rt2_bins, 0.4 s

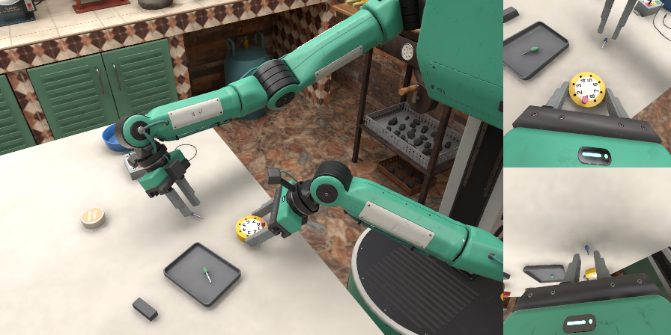R 752 -250 31, -26 45 -85, -87 -50 0, 26. L 664 -117 18, 52 -52 -68, -71 -71 0, 69. Camera 1008 416 686, -42 -66 -62, -82 57 -5

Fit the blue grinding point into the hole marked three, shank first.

0 126 128 117 128 128 124 213 128 128 128 128 128 128 103
